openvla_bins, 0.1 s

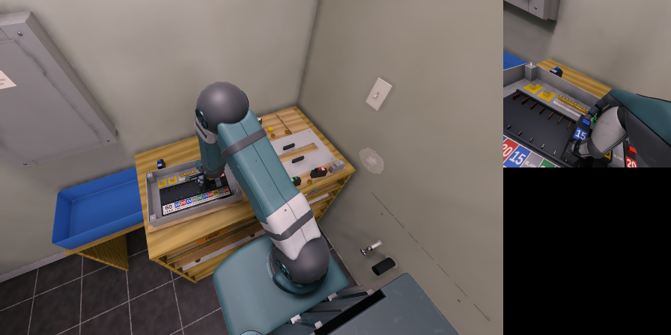R -237 47 922, -28 64 72, -28 -77 57, 26, tips 13 18 125, 15 73 125, 6 45 63. Base. Head -24 54. Camera 870, 0 -59 -81

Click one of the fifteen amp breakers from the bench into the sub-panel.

128 130 131 128 128 128 30 128 128 128 128 128 128 128 128 128 128 128 128 128 128
